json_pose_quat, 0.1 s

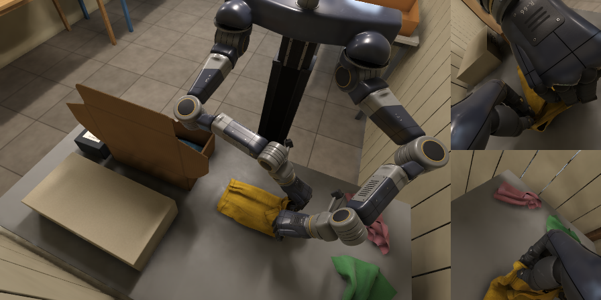R 408 177 857, 0 0 -100, 2 100 0, 0, tips 15 38 125, 22 52 126, 3 48 125, -13 47 122, -27 49 109. L 520 174 858, 0 0 -100, 3 100 0, 0, tips 14 -41 125, 22 -50 126, 4 -52 125, -12 -47 122, -27 -49 109. Base. Camera 848 81 1642, -55 -21 -81, -40 92 4
{"right": {"position": [0.408, 0.177, 0.857], "rotation": [0.000, 0.009, 1.000, -0.002], "gripper": 0.000, "thumb": [0.015, 0.038, 0.125], "index": [0.022, 0.052, 0.126], "middle": [0.003, 0.048, 0.125], "ring": [-0.013, 0.047, 0.122], "little": [-0.027, 0.049, 0.109]}, "left": {"position": [0.520, 0.174, 0.858], "rotation": [0.000, 0.013, 1.000, -0.002], "gripper": 0.000, "thumb": [0.014, -0.041, 0.125], "index": [0.022, -0.050, 0.126], "middle": [0.004, -0.052, 0.125], "ring": [-0.012, -0.047, 0.122], "little": [-0.027, -0.049, 0.109]}, "base": [0.000, 0.000, 0.000]}

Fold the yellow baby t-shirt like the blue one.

{"right": {"position": [0.408, 0.165, 0.865], "thumb": [0.020, 0.074, 0.106], "index": [0.018, 0.028, 0.115], "middle": [0.005, 0.039, 0.120], "little": [-0.028, 0.049, 0.109]}, "left": {"position": [0.520, 0.163, 0.864], "rotation": [0.002, 0.011, 1.000, 0.001], "thumb": [0.020, -0.079, 0.104], "index": [0.018, -0.029, 0.115], "middle": [0.005, -0.040, 0.119], "little": [-0.028, -0.049, 0.109]}}
